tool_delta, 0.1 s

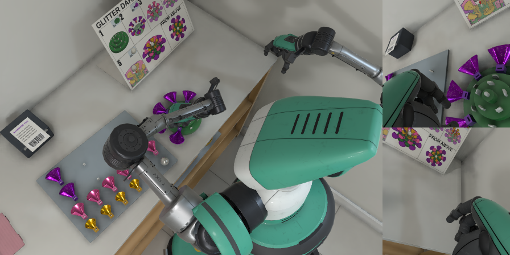R 362 905 715, 1 100 0, -59 1 81, 52, tips 15 1 125, 15 92 126, 6 43 74, -10 40 66, -22 39 59. L 37 1053 537, -2 100 -8, 97 0 -26, 11, tips 15 -28 124, 15 -65 125, 6 -44 74, -10 -41 65, -21 -39 59. Camera 1938, 7 89 44, 100 -8 0

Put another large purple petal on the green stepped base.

R501500500500500500500t501500499i500500500m500500500r500500501l500500500 L472472486502501521501t500501500i500500500m500500501r500500500l500500500
